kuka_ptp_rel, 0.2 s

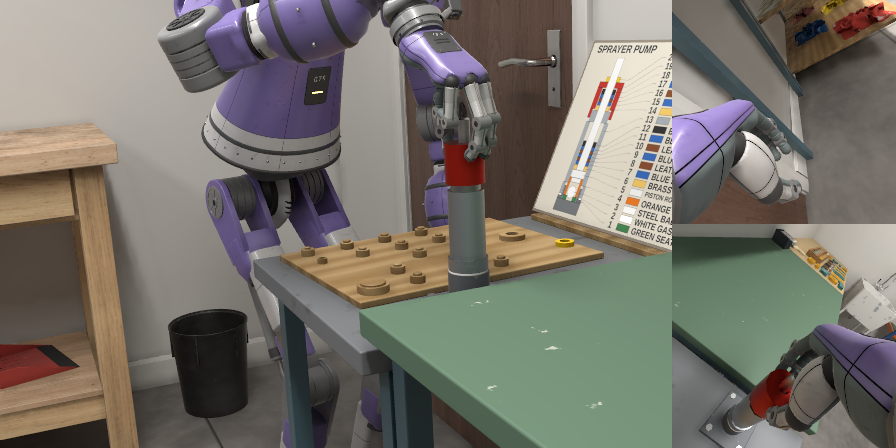R joints 90 42 -54 85 43 -79 45, 648 -248 972, 0 0 -100, 98 -19 0, 40, tips 15 20 124, 25 75 125, 6 75 125, -10 40 59. L joints 17 30 -59 48 -91 -26 151, 197 277 435, 0 0 -100, -100 1 0, 34, tips 15 -22 124, 21 -72 125, 4 -71 126, -12 -72 122. Torso joints 429. Base. Camera 1365 -990 1121, -78 59 -22, 62 78 -7

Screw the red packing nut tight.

R: PTP_REL {A1 2.42, A2 -6.15, A3 -2.29, A4 -4.08, A5 -8.49, A6 -12.98, A7 20.50}
R: GRIP(25.5)
R: SET_ring({ring_x 0.0, ring_y 0.5, ring_z -1.5})
L: PTP_REL {A1 -0.03, A2 0.06, A3 0.09, A4 0.16, A5 0.12, A6 0.05, A7 -0.18}
L: GRIP(34.4)
